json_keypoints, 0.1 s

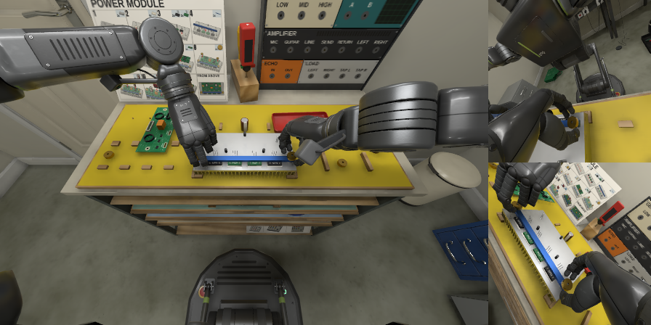R 415 -121 77, 0 0 -100, 90 43 0, 29, tips 15 25 124, 24 69 125, 6 69 125, -10 40 66, -21 39 59. L 416 118 76, 1 0 -100, 90 44 0, 29, tips 15 -25 124, 23 -69 125, 6 -69 125, -10 -40 66, -22 -39 60. Base. Head 0 45. Camera 180 0 410, 54 0 -84, 0 -100 0
{"right": {"points": [414.4, -120.3, 197.0, 392.5, -131.1, 77.0, 436.6, -109.9, 77.0], "thumb": [14.6, 24.9, 124.1], "index": [23.7, 68.7, 125.3], "middle": [6.1, 69.0, 124.9], "ring": [-9.9, 40.5, 66.2], "little": [-21.1, 39.2, 59.4]}, "left": {"points": [415.8, 118.8, 196.5, 438.6, 129.1, 76.6, 394.3, 107.6, 76.4], "thumb": [15.2, -24.8, 124.0], "index": [23.3, -68.9, 124.8], "middle": [6.0, -69.1, 125.4], "ring": [-9.8, -40.1, 65.6], "little": [-21.6, -39.3, 59.7]}, "base": [0.0, 0.0, 0.000], "head": [0.000, 0.785]}

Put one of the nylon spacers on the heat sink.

{"right": {"points": [414.9, -121.6, 206.5, 393.1, -132.5, 86.5, 437.2, -111.2, 86.6], "thumb": [14.4, 24.6, 124.1], "index": [23.7, 68.5, 125.2], "middle": [6.2, 69.3, 125.4], "ring": [-10.0, 40.6, 65.3], "little": [-20.8, 39.2, 59.5]}, "left": {"points": [416.5, 118.8, 205.8, 439.2, 129.3, 85.8, 394.9, 107.6, 85.7], "thumb": [14.5, -24.8, 124.0], "index": [23.4, -69.5, 124.8], "middle": [5.9, -69.4, 125.4], "ring": [-9.9, -40.2, 65.8], "little": [-21.5, -38.6, 59.9]}}
